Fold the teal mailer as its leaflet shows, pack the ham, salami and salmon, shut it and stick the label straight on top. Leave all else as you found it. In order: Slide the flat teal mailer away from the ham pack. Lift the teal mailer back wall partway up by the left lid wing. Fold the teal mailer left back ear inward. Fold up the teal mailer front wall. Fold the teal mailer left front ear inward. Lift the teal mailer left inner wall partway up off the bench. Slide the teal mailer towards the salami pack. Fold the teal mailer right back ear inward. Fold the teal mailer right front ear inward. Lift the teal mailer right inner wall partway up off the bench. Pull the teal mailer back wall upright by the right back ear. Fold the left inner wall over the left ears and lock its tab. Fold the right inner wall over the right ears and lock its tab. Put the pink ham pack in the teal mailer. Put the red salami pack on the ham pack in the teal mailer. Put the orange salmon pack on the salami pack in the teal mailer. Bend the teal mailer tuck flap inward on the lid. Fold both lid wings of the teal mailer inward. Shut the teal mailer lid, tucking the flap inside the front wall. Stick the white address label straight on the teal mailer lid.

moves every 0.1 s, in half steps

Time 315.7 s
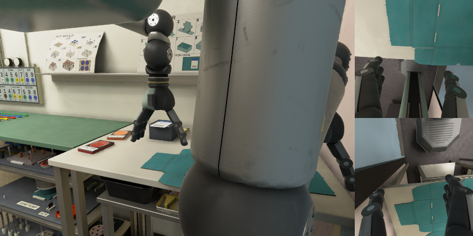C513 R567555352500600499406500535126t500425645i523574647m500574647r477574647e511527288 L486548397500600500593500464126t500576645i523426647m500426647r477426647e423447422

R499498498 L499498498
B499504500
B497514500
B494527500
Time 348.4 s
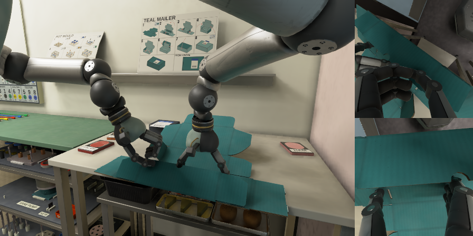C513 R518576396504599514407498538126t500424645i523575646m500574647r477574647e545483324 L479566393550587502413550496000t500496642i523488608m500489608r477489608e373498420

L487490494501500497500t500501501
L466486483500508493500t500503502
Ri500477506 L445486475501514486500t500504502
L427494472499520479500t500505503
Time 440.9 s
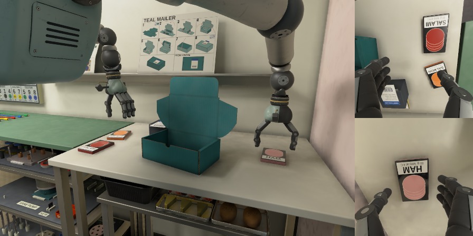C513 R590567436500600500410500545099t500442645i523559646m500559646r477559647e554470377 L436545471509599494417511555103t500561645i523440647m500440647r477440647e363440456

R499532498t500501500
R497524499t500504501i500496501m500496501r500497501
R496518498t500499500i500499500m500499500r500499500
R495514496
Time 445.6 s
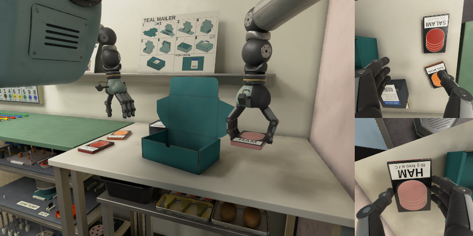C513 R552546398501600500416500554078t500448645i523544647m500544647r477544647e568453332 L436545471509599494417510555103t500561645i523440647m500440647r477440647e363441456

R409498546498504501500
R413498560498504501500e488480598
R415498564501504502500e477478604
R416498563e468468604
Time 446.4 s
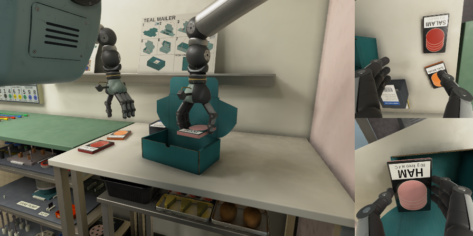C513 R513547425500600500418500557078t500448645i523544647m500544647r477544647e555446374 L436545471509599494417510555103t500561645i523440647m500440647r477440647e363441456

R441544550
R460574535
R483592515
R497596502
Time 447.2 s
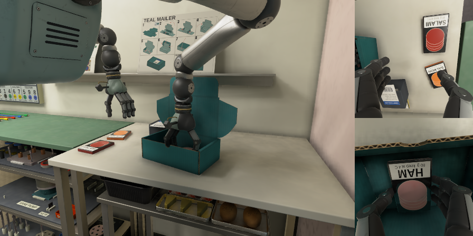C513 R504573434500600500418500557078t500448645i523544647m500544647r477544647e546462388 L436545471509599494417511555103t500561645i523440647m500440647r477440647e363441456

Rt500503500i500499500m500498500r500498500
R501502497t500499500i500501500m500501500r500501500
hold
Rt500499500i500501500m500501500r500501500
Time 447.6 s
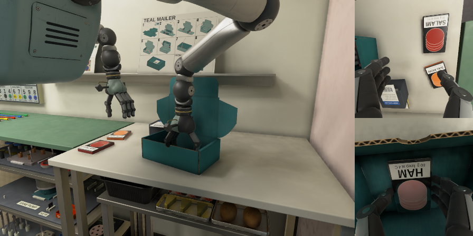C513 R504575434500600500418500557081t500447645i523546647m500545647r477546647e546463388 L436545471509599494417511555103t500561645i523440647m500440647r477440647e363441456

Ri500501500m500501500r500501500
Rt500497500i500503500m500503500r500503500
Rt500495500i500507500m500507500r500507500
Rt500497500
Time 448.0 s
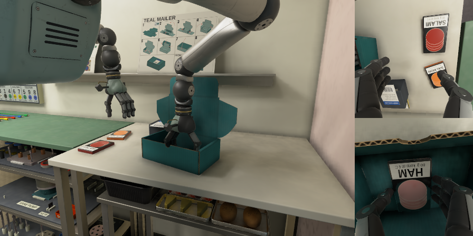C513 R504575434500600500418500557087t500444645i523549647m500549647r477549647e546463388 L436545471509599494417511555103t500561645i523440647m500440647r477440647e363441456

Rt500500499
Rt500502500
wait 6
R502500499
hold
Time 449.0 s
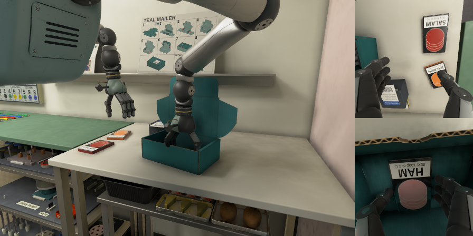C513 R505575434500600500418500557090t500445645i523553647m500553647r477553647e546463388 L436545471509599494417511555103t500561645i523440647m500440647r477440647e363441456

hold
hold
R499482498t500497500i500504500m500504500r500504500
R499462498t500494500i500506500m500506500r500506500
R499436498t500495500
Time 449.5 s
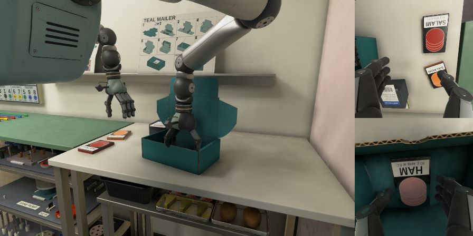C513 R505571434500600500418500557096t500443645i523556647m500556647r477556647e547461387 L436545471509599494417511555103t500561645i523440647m500440647r477440647e363441456

R499416498
R499406498
R499412498i500501500
R499444498
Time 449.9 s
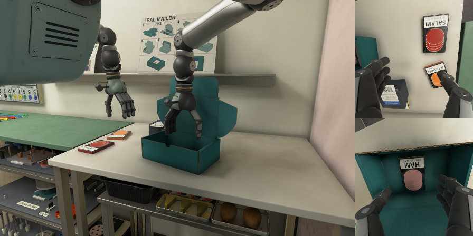C513 R505552434500600501418499557101t500440645i523558647m500558647r477558647e549451384 L436545471509599494417511555103t500561645i523440647m500440647r477440647e363441456

hold
hold
R499500498
B500500499
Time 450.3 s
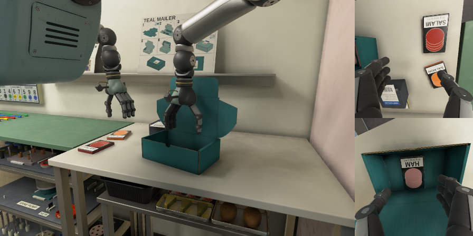C513 R505550434500600500418500557101t500440645i523559647m500558647r477558647e549450384 L436545471509599494417511555103t500561645i523440647m500440647r477440647e363441456

B498502489
B495505473
B491508456
B489510445
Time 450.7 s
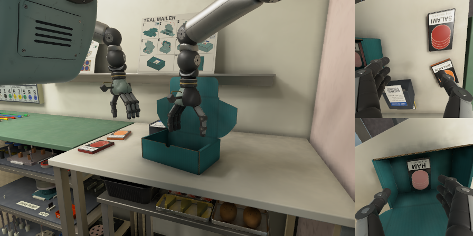C513 R509550427500600500422500563101t500440645i523559647m500558647r477558647e550450373 L443545469509599493421511561103t500561645i523440647m500440647r477440647e370441459

R499498496500500500500 B489511440
R498498497 B490511445
B492508458
B495504475
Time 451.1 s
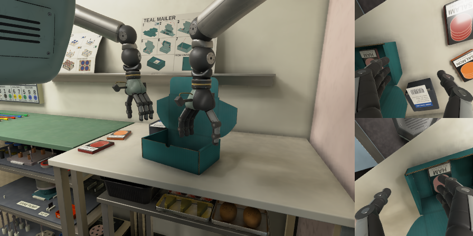C513 R517550408500600500434500575101t500440645i523559647m500558647r477558647e549450349 L459545460507599493432510573103t500561645i523440647m500440647r477440647e385441463

hold
hold
hold
hold
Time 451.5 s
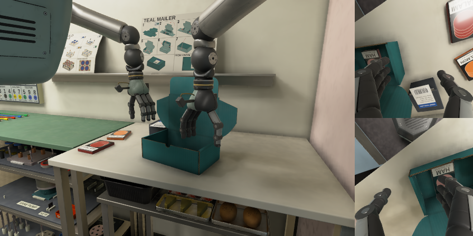C513 R518550407500600500435500576101t500440645i523559647m500558647r477558647e549450347 L460545459507599492433511574103t500561645i523440647m500440647r477440647e387441463

hold
hold
R499490499e499494504 L499490499e506494500
R499474499e499478504 L499476499e506478500
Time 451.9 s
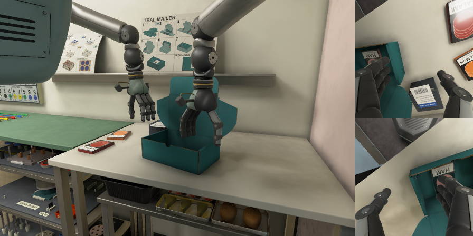C513 R518549406500600500435500576101t500440645i523559647m500558647r477558647e549450346 L460544459507599492433511574103t500561645i523440647m500440647r477440647e387440463

R499460499e499462504 L499460499e506462500
R499450499e499454504 L497450497e504454499
R497446497e499452501 L497446497e504454499
R497450497e499456501 L497450497e504458499
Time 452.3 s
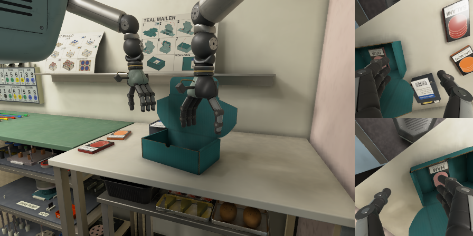C513 R518539407500600500435500576101t500440645i523559647m500558647r477558647e549440346 L460534459507599492433511574103t500561645i523440647m500440647r477440647e386430463

R499462499e499464504 L499462499e506466500
R500476500e499474507 L499476499e507476501
hold
hold
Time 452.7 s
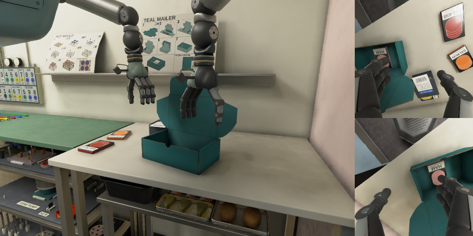C513 R518534407500600500435500576101t500440645i523559647m500558647r477558647e549434347 L460529459507599492433511574103t500561645i523440647m500440647r477440647e387425463

hold
L499496499
hold
R507504496507496501500t500504500i500497500m500498500r500498500 L479508498501496501500
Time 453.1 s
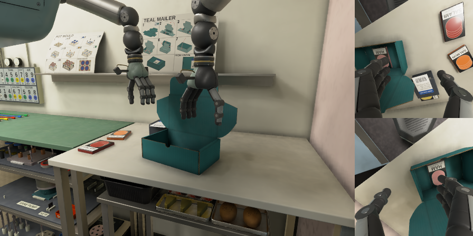C513 R518534407500600500435500576101t500440645i523559647m500558647r477558647e549434347 L460529459507599492433511574103t500561645i523440647m500440647r477440647e387425463

R523514492518488504500t500505500i500496500m500496500r500496500 L445524501503488503500
R535522487525482506500i500496500 L421538502503482503500
R540522486528480506500t500503500i500496500m500496500r500496500 L415540502503482503500
R538524487530480504500t500502500i500496500m500496500r500496500 L415540502501482504500e441518505
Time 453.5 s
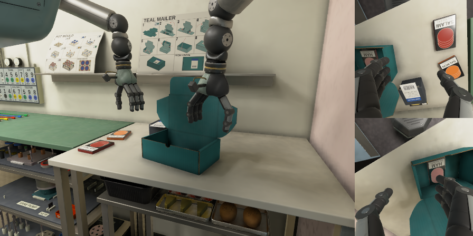C513 R525538405495599516427486566093t500444645i523554647m500554647r477554647e554438331 L446536460506600495425508566103t500561645i523440647m500440647r477440647e375429465

R541524490530482504500t500502500i500496500m500496500r500496500 L412540505501482504500e445516501
R540524489528482506500t500503500i500496500m500496500r500496500 L415540505504482504500e443524500
R541524490528480506500t500503500i500495500m500496500r500496500 L414542504504480504500e434544498
R531518492523484503500t500504500i500495500m500496500r500496500 L419546504501480504500
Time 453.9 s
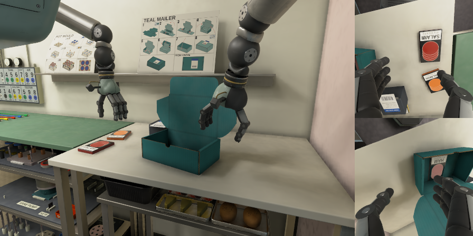C513 R533544403487593535419470551086t500446645i523550647m500550647r477550647e556444312 L428546462503600498416504555103t500561645i523440647m500440647r477440647e361435465

R514508494t500504500i500495500m500496500r500496500 L425556504501482504500
Rt500504500i500495500m500496500r500496500 L442564504503484503500e467550496
Rt500504500i500495500m500496500r500496500 L463568503503486503500e486554497
Rt500504500i500495500m500496500r500496500e500498506 L480556500503490503500
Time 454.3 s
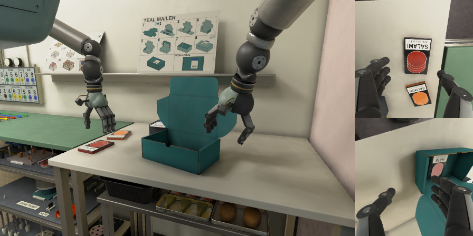C513 R535545403486591539418467546077t500450645i523544647m500545647r477545647e556446308 L415559462501600499410501544103t500561645i523440647m500440647r477440647e353445464

R500498500501500501500t500504500i500495500m500495500r500495500 L492534500
Rt500504500i500495500m500495500r500495500 L496518499501498501500
Rt500504500i500495500m500495500r500495500 L497508497
R497496497t500504500i500495500m500495500r500495500
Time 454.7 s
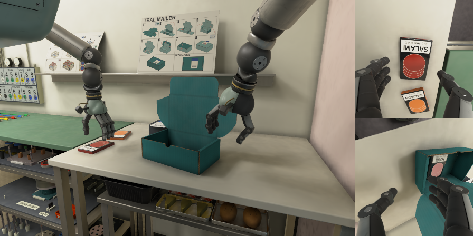C513 R536545403486591540418467546068t500454645i523538647m500540647r477540647e556446308 L414565463499600500409499541103t500561645i523440647m500440647r477440647e354447464

Rt500504500i500495500m500495500r500495500
Rt500505500i500495500m500495500r500495500
Rt500505500i500495500m500495500r500495500
Rt500505500i500495500m500495500r500495500
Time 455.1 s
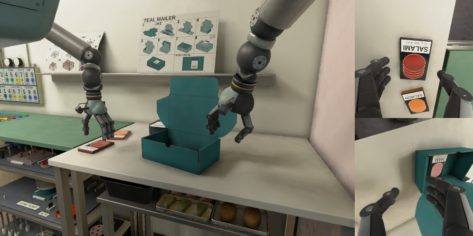C513 R535545403486591540418467546057t500459645i523532647m500534647r477534647e556446308 L414565463499600500409499541103t500561645i523440647m500440647r477440647e354447464

Rt500505500i500495500m500494500r500494500 L501498499
Rt500505500i500495500m500494500r500494500
Rt500505500i500495500m500494500r500494500
Rt500505500i500495500m500494500r500494500
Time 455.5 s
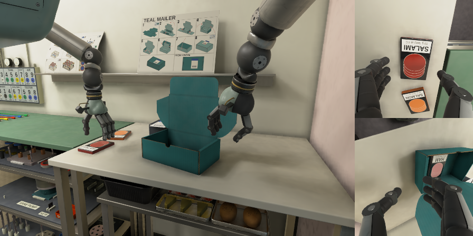C513 R536545403486591540418467546045t500464645i523526647m500527647r477527647e556446308 L414565463499600500409499542103t500561645i523440647m500440647r477440647e354447464

Rt500505500i500495500m500494500r500494500
Rt500505500i500495500m500494500r500494500
Rt500505500i500495500m500494500r500494500
Rt500506500i500494500m500494500r500494500
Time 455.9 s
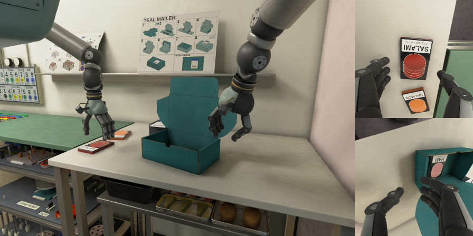C513 R535545403486591540418467546035t500469645i523521647m500521647r477521647e556446308 L414565463499600500409499542103t500561645i523440647m500440647r477440647e354447464

Rt500506500i500494500m500494500r500494500
Rt500506500i500494500m500494500r500494500
Rt500506500i500494500m500494500r500494500
Rt500506500i500494500m500494500r500494500
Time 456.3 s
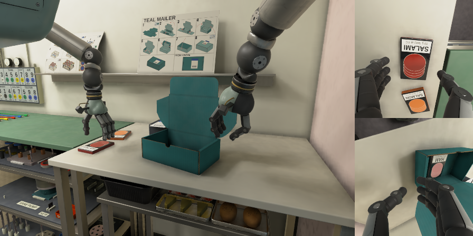C513 R535545403486591540418467546020t500476645i523514647m500513647r477513647e556446308 L414565463499600500409499542103t500561645i523440647m500440647r477440647e354447464

Rt500506500i500494500m500494500r500494500
Rt500506500i500494500m500494500r500494500 L499500499t500497500i500502500m500501500r500501500
Rt500506500i500494500m500494500r500494500 L497512497i500501500
Rt500506499m500496499r500496499 L496526496t500494500i500502500m500502500r500502500
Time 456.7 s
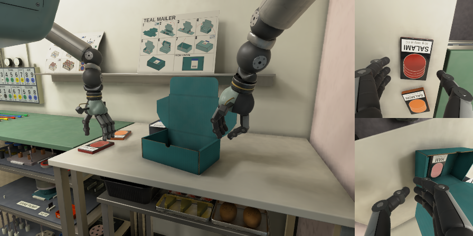C513 R535545403486591540418467546006t500483645i523507647m500506647r477506647e556446308 L414566463500600500409499542101t500559645i523441647m500441647r477441647e355448464

Rt500506499 L494534494t500499500i500502500m500502500r500502500
Rt500505500 L494534494t500499500
Rt500504500 L496528496t500502500
Rt500504500 L496520499t500499500i500502500m500502500r500502500
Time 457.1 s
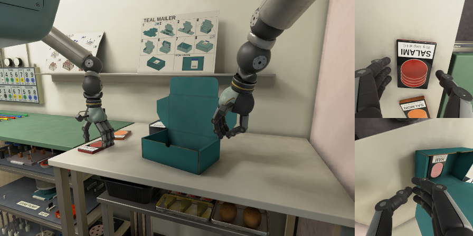C513 R536545403486591540418467546000t500488645i523504647m500505647r477504646e556446308 L413573462499600500409499542098t500558645i523443647m500442647r477442647e356452464

Rt500505500 L499516499t500501500i500501500m500501500r500501500
Rt500505500 L499514499
Rt500502499i500499499m500498499r500499500 L499508499
Rt500503498i500498499m500496499r500498500 L499502499
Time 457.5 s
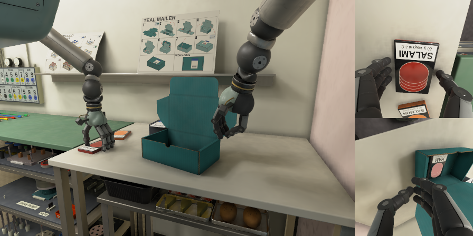C513 R535545403486591540418467546000t500491645i523504647m500506647r477504646e556446308 L413576462499600500409499541098t500558645i523443647m500443647r477443647e357454464

Rm500496499
Lt500499500i500502500m500502500r500502500
Lt500495500i500506500m500505500r500505500
Lt500492500i500509500m500508500r500508500
Lt500489500i500511500m500511500r500510500
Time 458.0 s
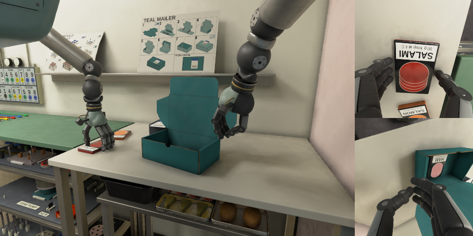C513 R535545403486591540418467546000t500491645i523503646m500506647r477502646e556446308 L413576462500600500409499542092t500556645i523447646m500446647r477446647e357454464

Li500511500m500512500r500511500
Lt500493500i500505500m500505500r500505500
Lt500503500i500501500m500500501r500500501
Lt500498500i500502500m500501500r500501500
Lt500494500i500504500m500504500r500503500
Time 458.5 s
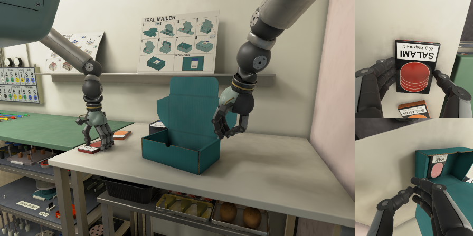C513 R536545403486591540418467546000t500491645i523503646m500506647r477502646e556446308 L413576462500600500409499542080t500552645i523454646m500454647r477454647e357454464

Lt500491500r500504500
L499496499t500489500i500508500m500507500r500507500
L499482499t500489500
L499466499m500507500
L499460499
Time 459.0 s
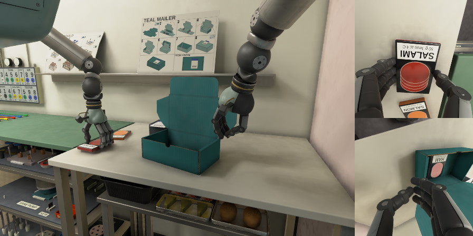C513 R536545403486591540418467546000t500491645i523503646m500506647r477502646e556446308 L413574462500600500409500542079t500551645i523455647m500455647r477455647e356452464

L499460499
L499474499
hold
hold
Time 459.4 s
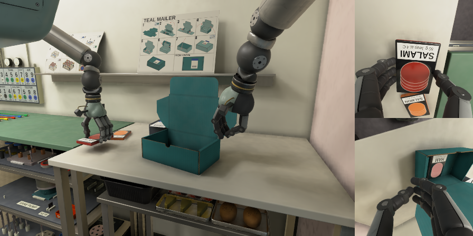C513 R535545403486591540418467546000t500491645i523503646m500506647r477502646e556446308 L413567462500600500409500542079t500551645i523455647m500455647r477455647e354450464

hold
hold
hold
hold
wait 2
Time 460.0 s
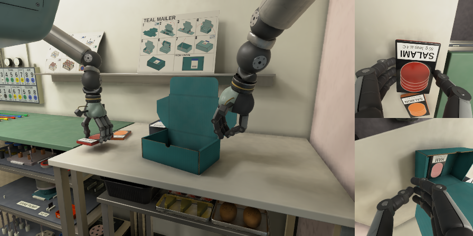C513 R535545403486591540418467546000t500491645i523503646m500506647r477502646e556446308 L413568462499600500409499542079t500551645i523455647m500455647r477455647e354450464

L499454499
L504412496500502500500
L527404490500504500500e507452504
L552422485500506500500e542460509
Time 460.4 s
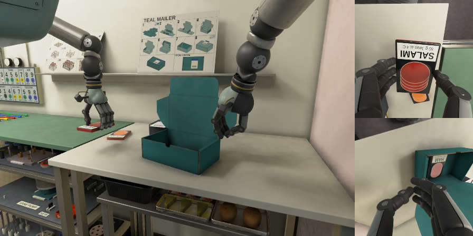C513 R535545403486591540418467546000t500491645i523503646m500506647r477502646e556445308 L417551461500600500410500543079t500551645i523455647m500455647r477455647e352443464

L581452482500508500500e578476513
L596480478500508500500e599492512
L602494478500508500500
L602496478500508500500
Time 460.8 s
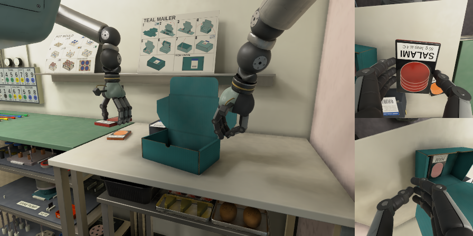C513 R536545403485591540418467546000t500491645i523503646m500506647r477502646e556446308 L438547457500600500413499549079t500551645i523455647m500455647r477455647e371440466

L599498475500508500500
L601498474499508499500
L598498476501508499500e599502484
L599498478501508499500e602504472
